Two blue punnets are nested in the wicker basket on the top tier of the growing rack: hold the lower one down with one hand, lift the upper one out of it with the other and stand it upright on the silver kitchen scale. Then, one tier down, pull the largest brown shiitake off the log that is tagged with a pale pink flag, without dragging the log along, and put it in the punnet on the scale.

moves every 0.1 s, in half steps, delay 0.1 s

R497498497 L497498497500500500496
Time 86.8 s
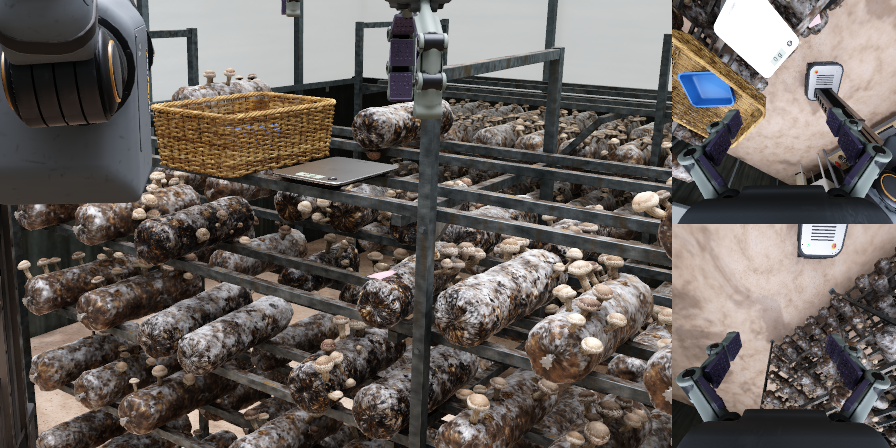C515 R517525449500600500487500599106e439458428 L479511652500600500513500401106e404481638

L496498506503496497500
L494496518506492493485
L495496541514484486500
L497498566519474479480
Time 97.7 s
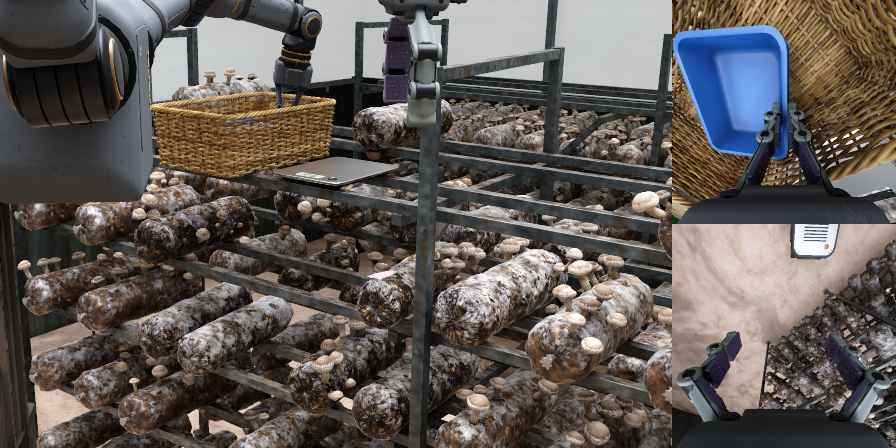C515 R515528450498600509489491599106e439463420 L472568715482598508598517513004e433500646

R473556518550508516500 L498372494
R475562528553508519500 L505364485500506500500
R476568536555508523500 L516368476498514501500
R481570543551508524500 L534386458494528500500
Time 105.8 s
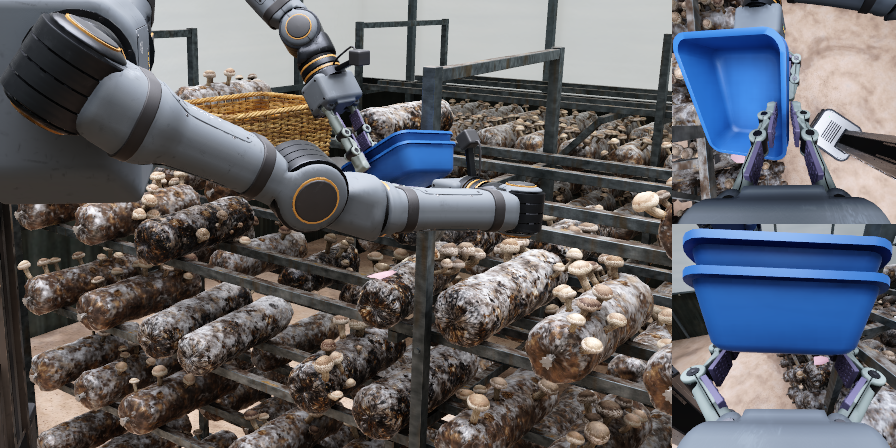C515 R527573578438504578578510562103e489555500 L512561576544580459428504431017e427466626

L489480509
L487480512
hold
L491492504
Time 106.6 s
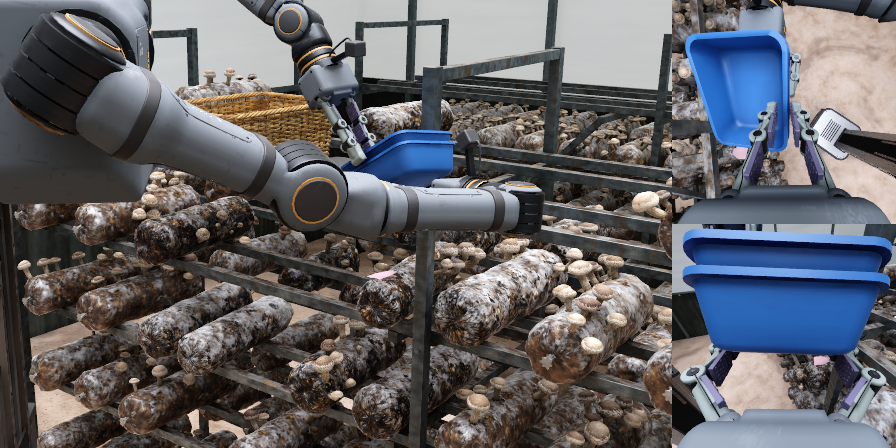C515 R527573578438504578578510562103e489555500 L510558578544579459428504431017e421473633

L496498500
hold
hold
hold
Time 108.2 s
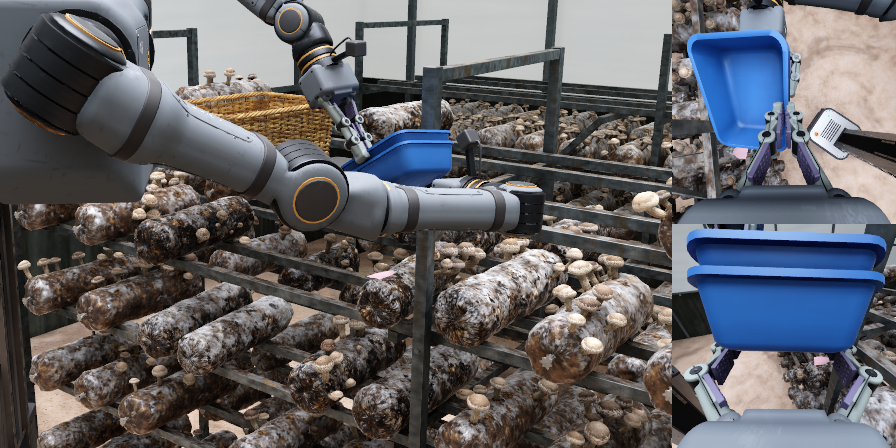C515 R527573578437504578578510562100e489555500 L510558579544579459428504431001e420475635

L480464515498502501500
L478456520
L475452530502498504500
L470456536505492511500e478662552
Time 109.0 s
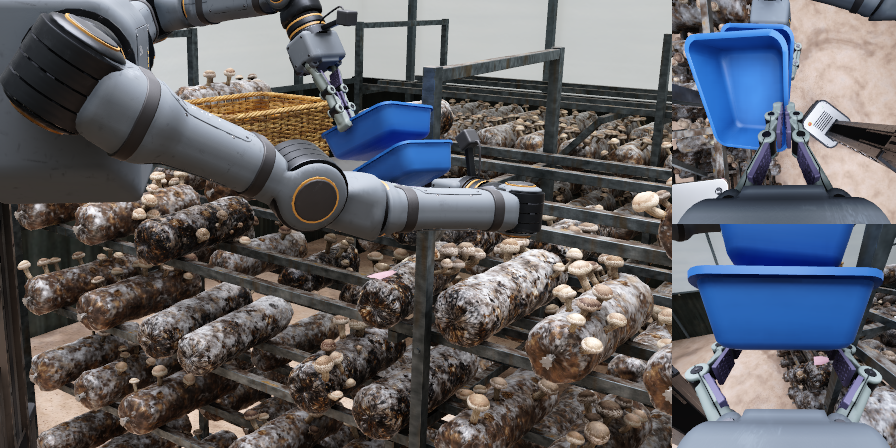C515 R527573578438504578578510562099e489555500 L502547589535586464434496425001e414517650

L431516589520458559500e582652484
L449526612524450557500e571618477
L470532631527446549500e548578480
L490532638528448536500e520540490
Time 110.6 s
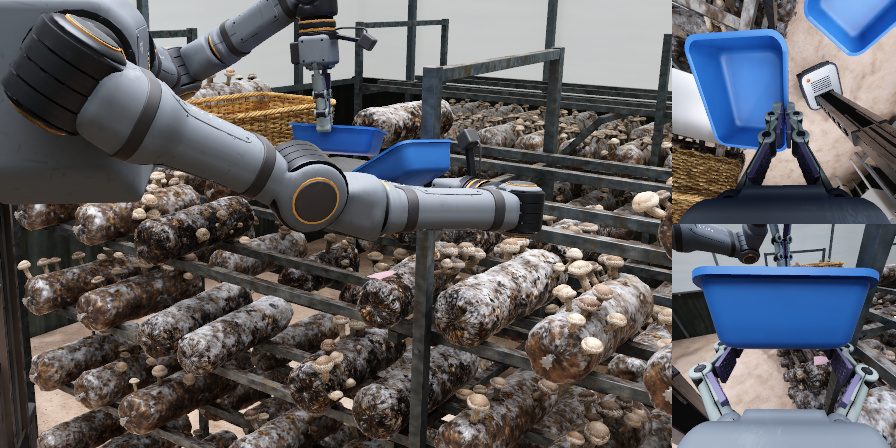C515 R527573578437504578578510562097e489555500 L496554622509599493476495403002e423536648

L535532617518472492500
L534534646524468495500
L524536659525464498500
L515536658526464500500
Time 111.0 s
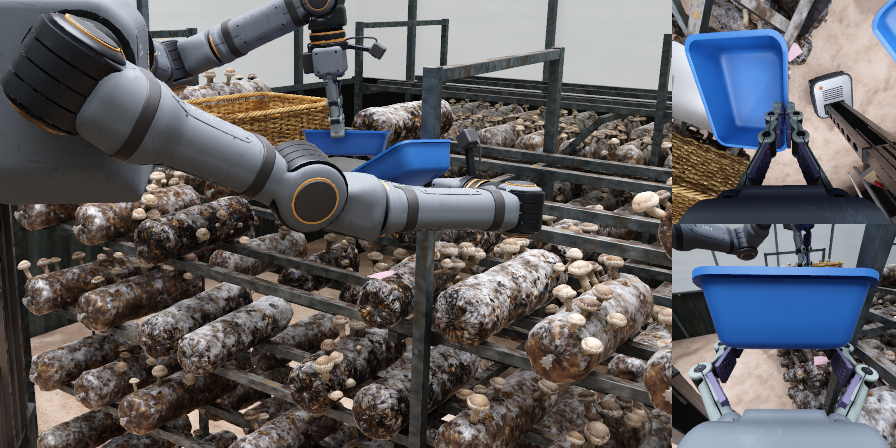C515 R527573578438504578578510562097e489555500 L502560642512599503492505400002e421535649

L504536635524468501500
L497534607520474502500
L492528570516482502500
L491522541
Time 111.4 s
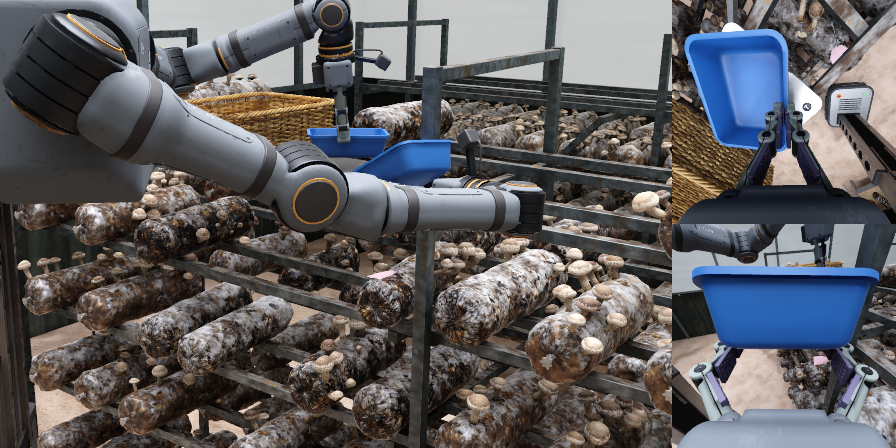C515 R527573579438504578578511562097e489555500 L504566662509598516507515401002e422538648

hold
hold
hold
hold
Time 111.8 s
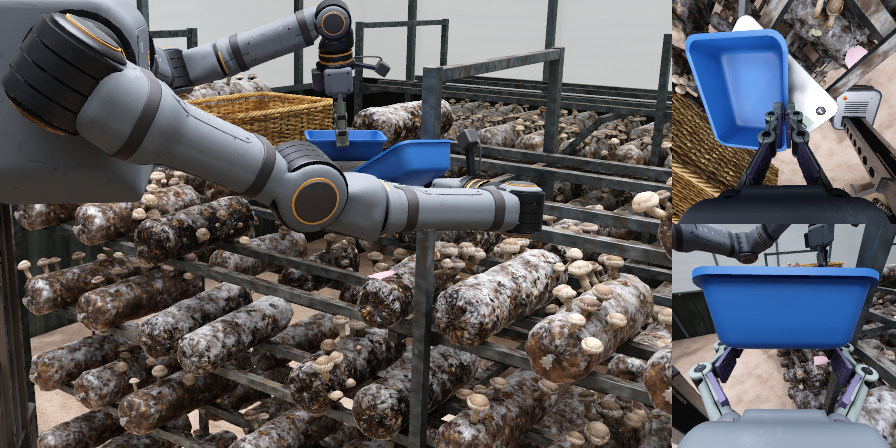C515 R527573578438504578578510562097e489555500 L503568664509598518509517402002e421537648

hold
hold
L496498495
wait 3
L495502498
L495508498
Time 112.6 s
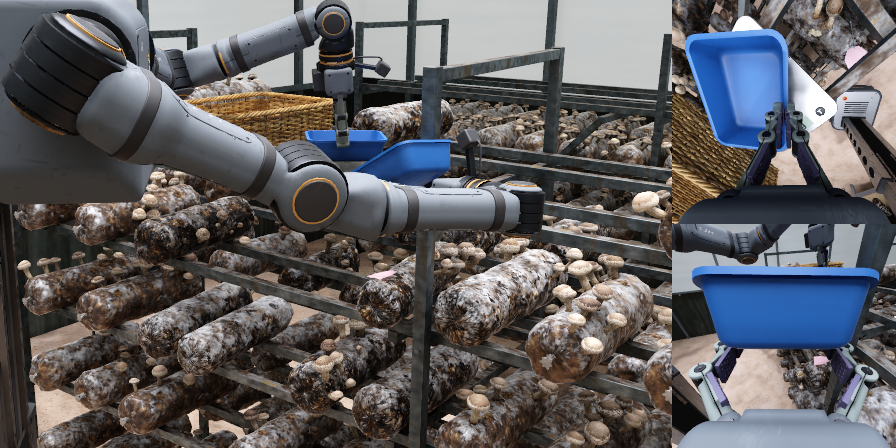C515 R527573578438504578578510562097e489555500 L504568664509598518509517402002e421538648

L495518498
L494524496
L494524496
L494518496
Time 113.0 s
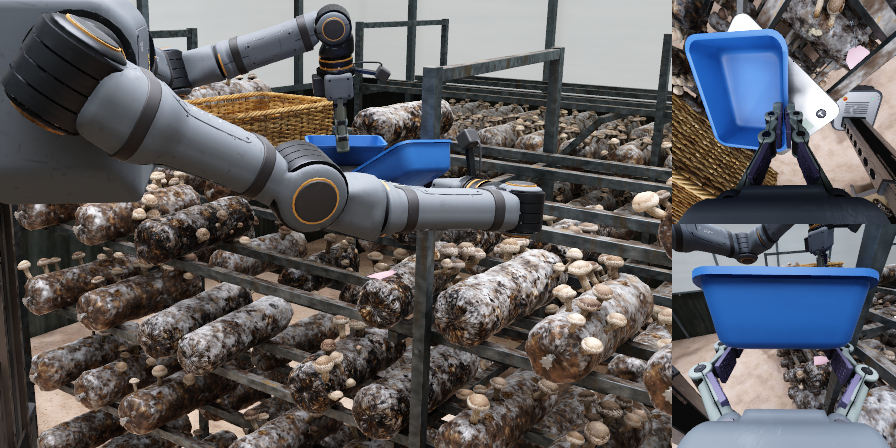C515 R527573578438504578578510562097e489555500 L504571664509598518509517402002e420537648

L495510498
L495504498500500500516
hold
hold
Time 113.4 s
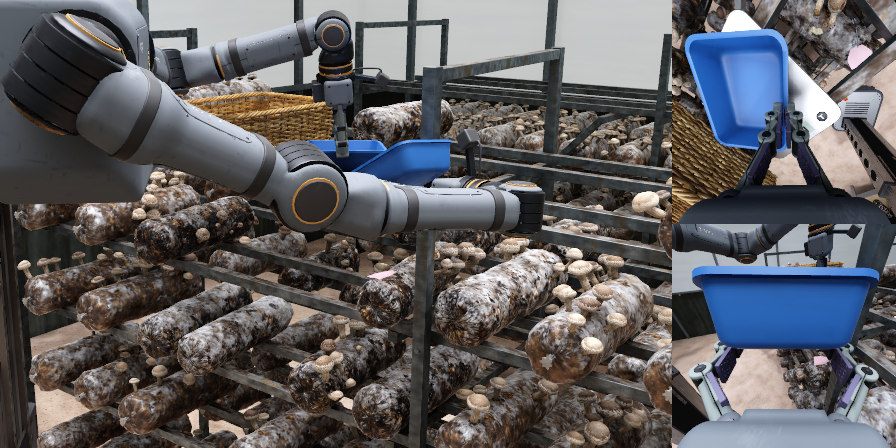C515 R527573578437504578578510562097e489555500 L503573664509598518509517402009e419537648

hold
hold
hold
hold
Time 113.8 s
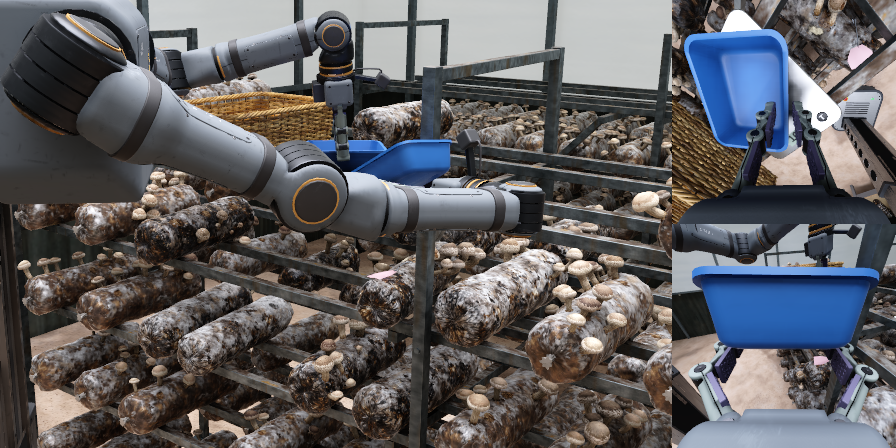C515 R527573578438504578578510562097e489555500 L504573664509598518509517402022e420538648

hold
L496488495
L496476495
L500460489499502498500
L504450479498508496503
L515442457496516491500
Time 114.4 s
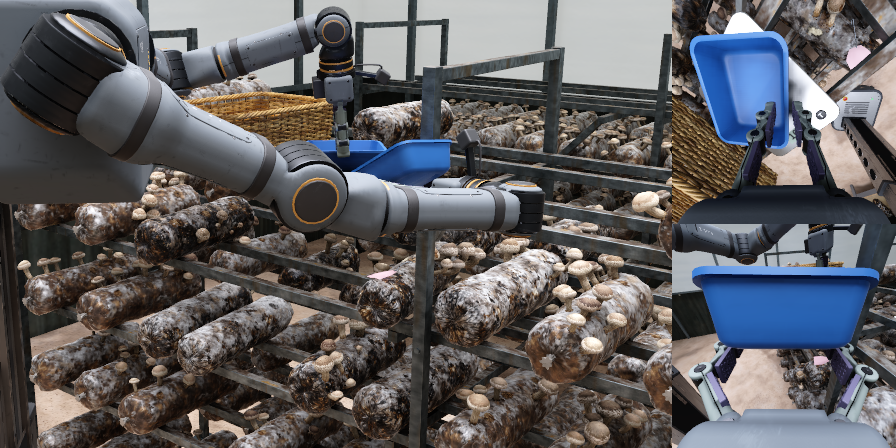C515 R527573579438504578578510562097e489555500 L504569664509598518509517402022e421538648

L526442431497526486500
L536450399492536482500
L542462370490544476500
L541470349485550474500
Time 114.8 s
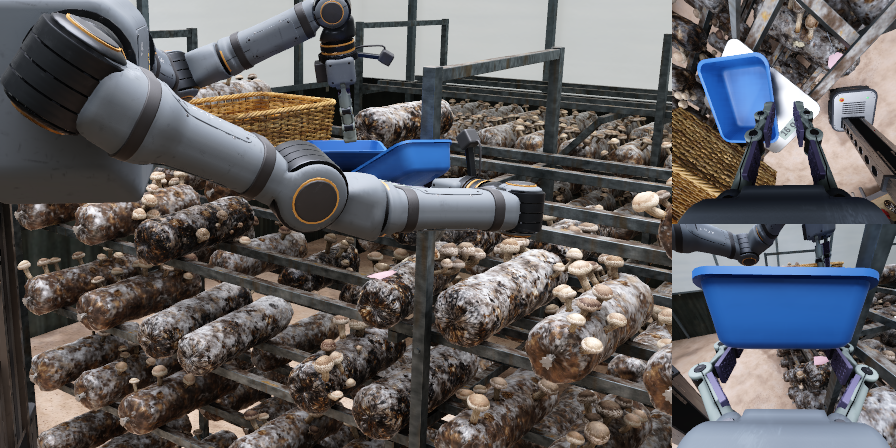C515 R527573579437504578578510562097e489555500 L509561653518597513496514401025e424540647

L539472337484552472500
L530470332481552471500
L522468329480552472500
L513466328477552471500
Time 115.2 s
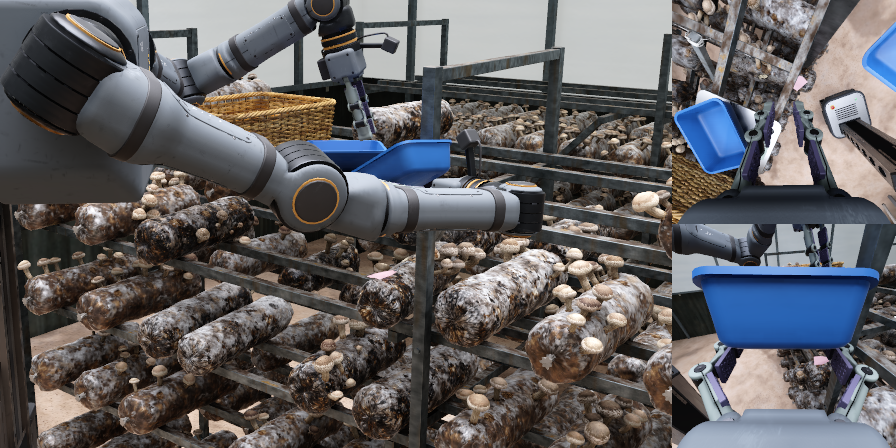C515 R527573578437504578578510562097e489555500 L515557628534594498470509405025e427544646

L506464326476552469500
L498462328474550468500
L490462329474550468500
L486470341475544471500
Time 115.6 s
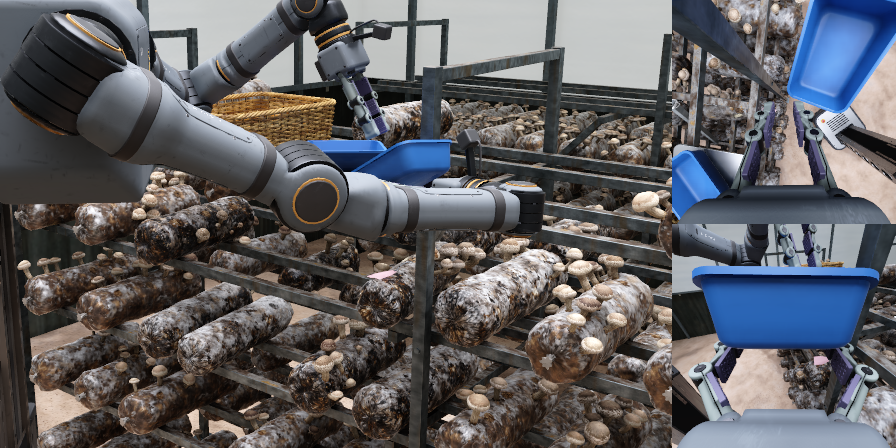C515 R527573578437504578578510562097e489555500 L516552601546586476447505416025e430549643

L486480356477540475500
L490494385481530480500
L495504414485522485500
L499512444
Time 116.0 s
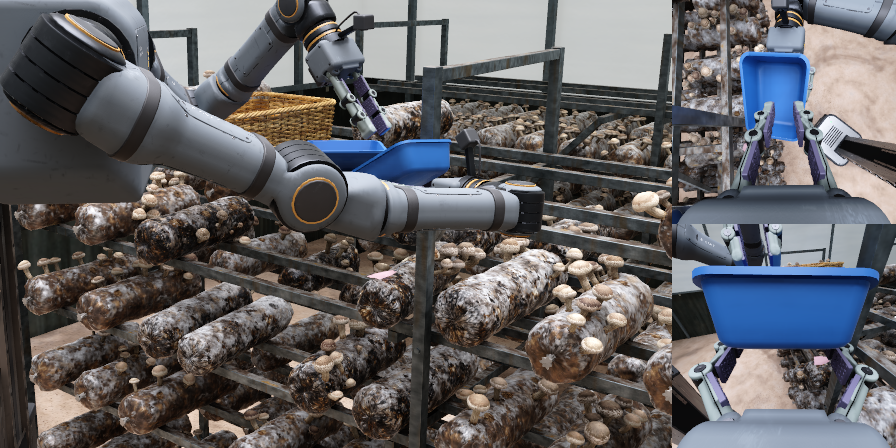C515 R527573578437504578578510562097e489555500 L514549580550575457431505428025e435560636

L499514466
L499512483
hold
hold
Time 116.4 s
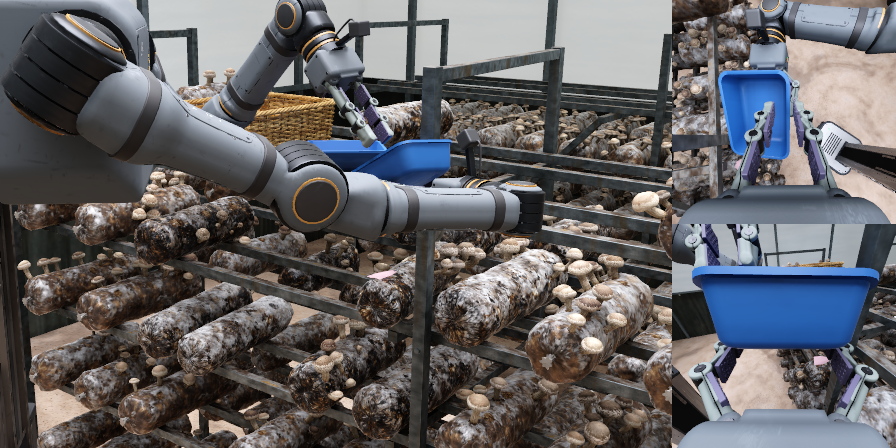C515 R527573578438504578578510562097e489555500 L515551574550573453428504430025e436567631

hold
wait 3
L499498498
hold
hold
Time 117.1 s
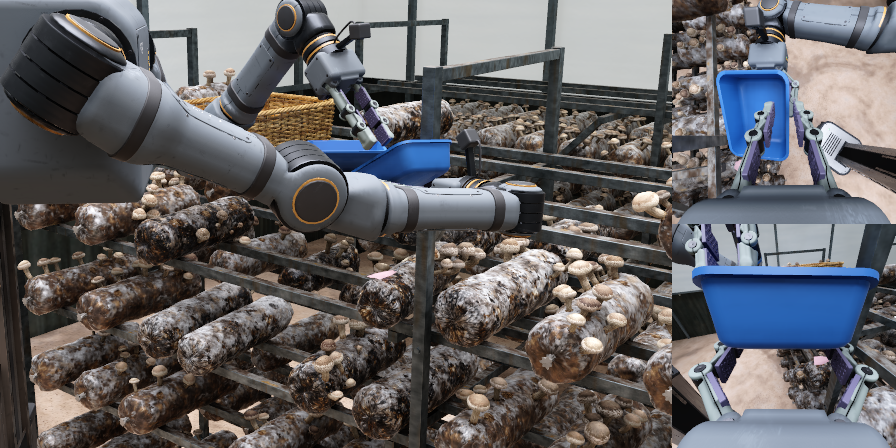C515 R527573578438504578578510562097e489555500 L515551574550573453428504430025e437567630

L497498499
hold
hold
hold
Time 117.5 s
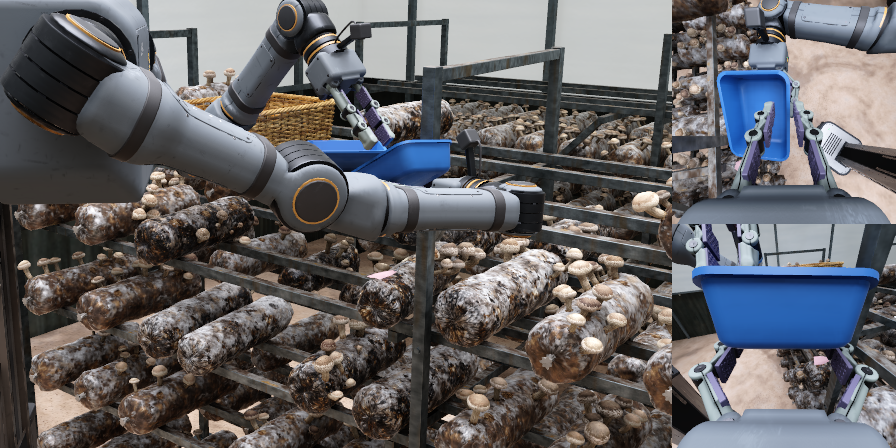C515 R527573578438504578578510562097e489555500 L515551574550573453428504430025e437567630

L500504494
L502512488501500497500
L505524481
L507532475503502497500
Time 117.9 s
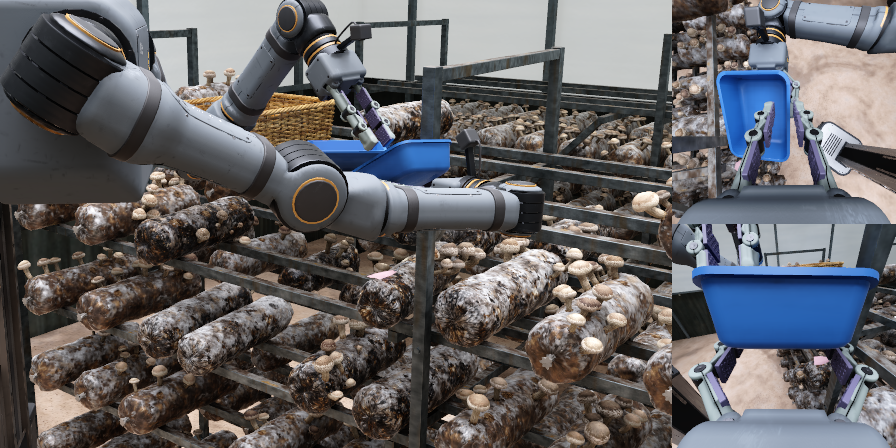C515 R527573579438504578578510562097e489555500 L515553574550573453428505430025e438570627

L507532475
R496498495502500499503 L504528479
hold
hold
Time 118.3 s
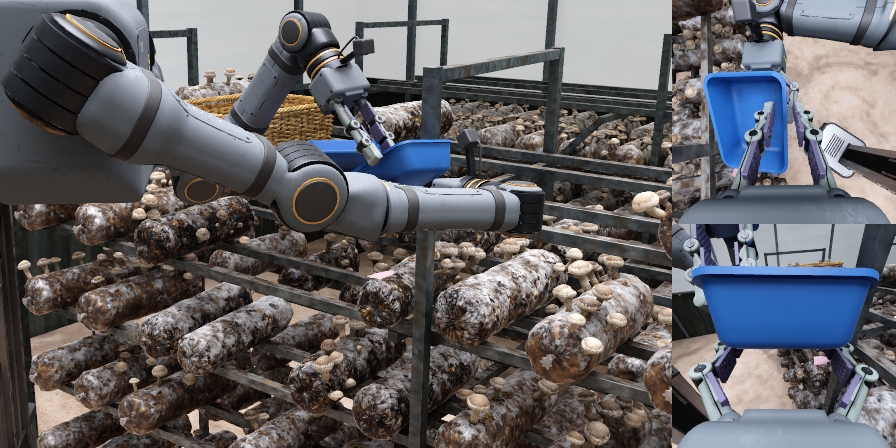C515 R527573578437504578578510562097e489555500 L517558570551572453428506431025e439578617

R494496496500500500500 L497502497
R494496496500500500497
hold
L497498497500500500475
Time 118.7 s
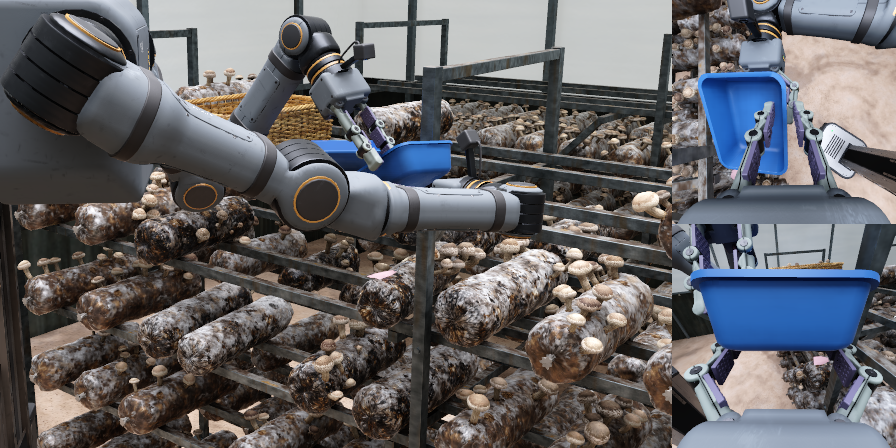C515 R527573578437504578578510562100e489555500 L517558570551572453428506431025e439579616

R496496495500500500508
hold
R494496496500500500490
hold
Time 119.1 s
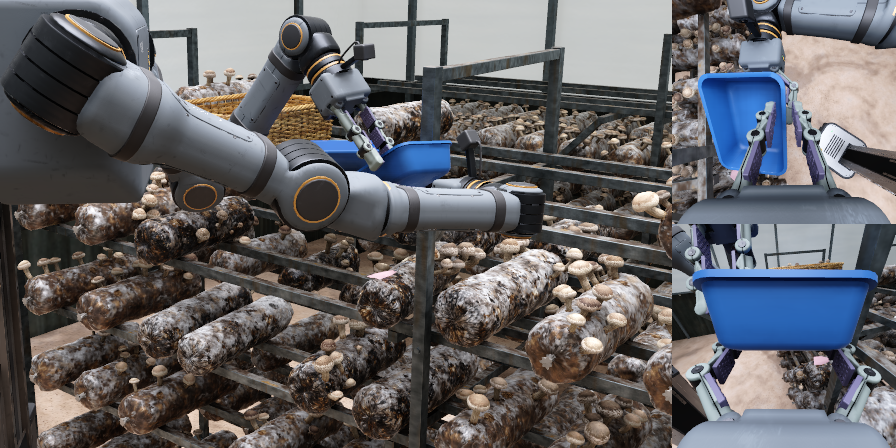C515 R527573578437504578578510562099e489554500 L517558570551572453428506431011e439579616

R494496496500500500509
hold
hold
R496496495501500497510
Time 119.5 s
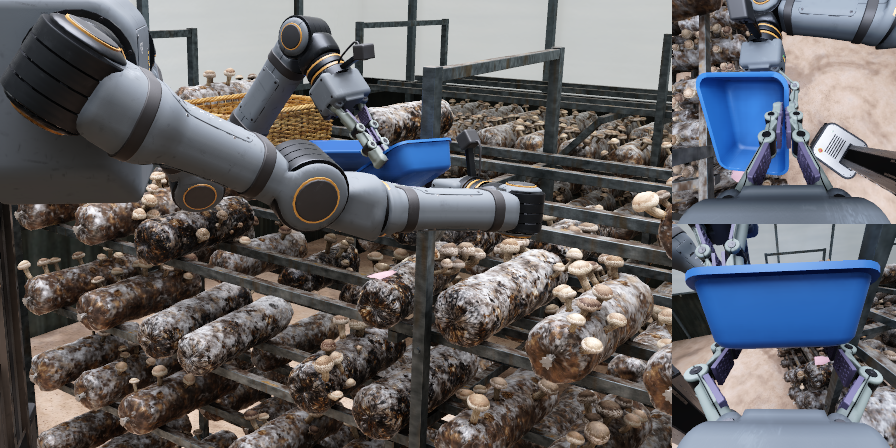C515 R526573578437504578578511562101e489555500 L517558570551572454428507431002e439579616

L497498499
hold
hold
hold
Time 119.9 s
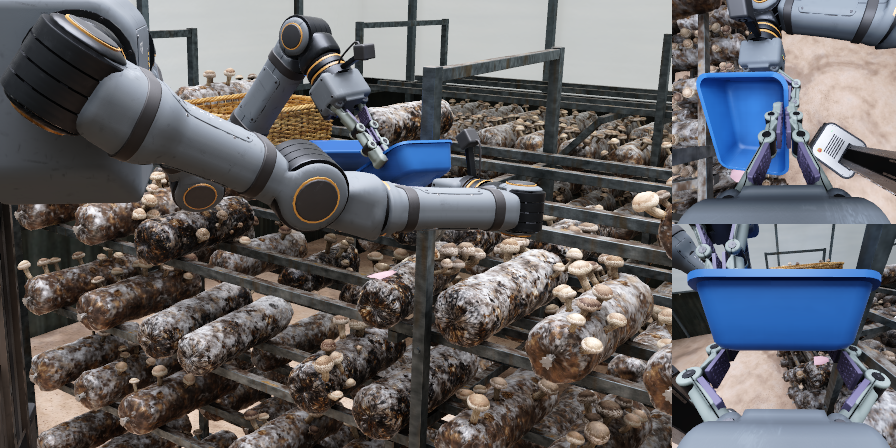C515 R527573578437504578578510562106e489555500 L517558570551572453428506431001e439579617

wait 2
R494496496 L496492502
R491494495 L492482506
L486470514502498499500
R492496497 L476460525503496503500
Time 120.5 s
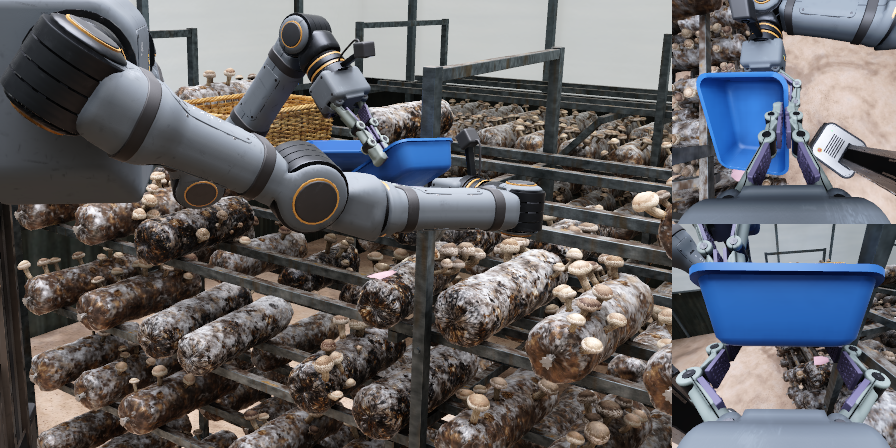C515 R526572578437504578578510562106e489556500 L516557571551573454428506431001e439576620

R495498498 L459458536505490513500
R497498497 L439464547509482527500
R503502492500502500500 L423478564512470540500
R508508484500504500500 L414490581518458549500
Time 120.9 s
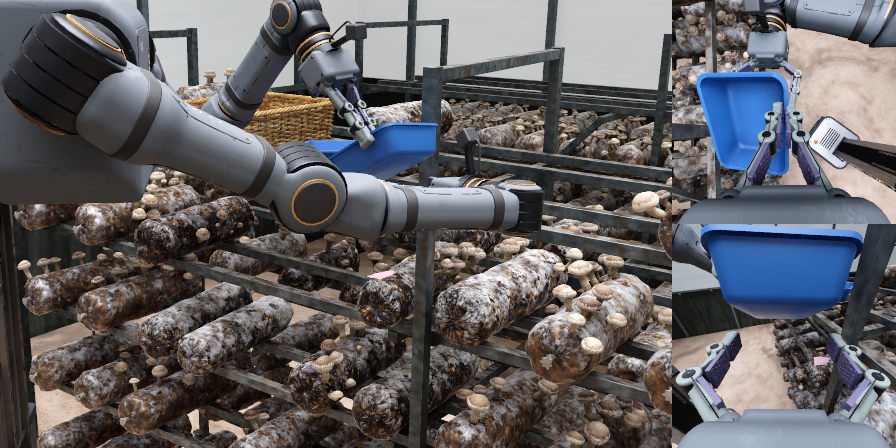C515 R526573578437504578578510562106e489555500 L509551578546580461434502425001e435561636

R522518469497510499500 L426494604522448549500
R532528457497514499500 L447490623523442545500
R545540442495520498500 L483482643520440533500
R553550429492524497500 L513474657517440521500
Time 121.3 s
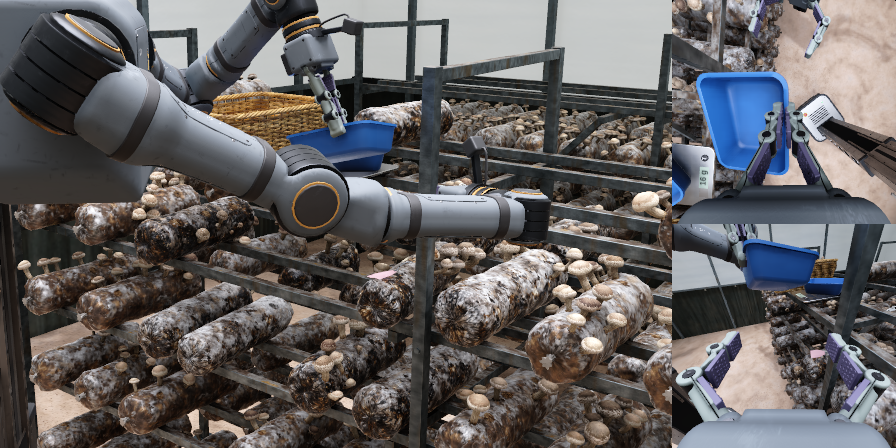C515 R531577573442506582582510557106e490557496 L500550596533593482458497409001e429544646

R558556420491526495500 L536468667516442508500
R556558414490526496500 L549464670514446498500
R551558410489526494500 L549462672512446493500
R548558407489526494500 L546460676513448488500
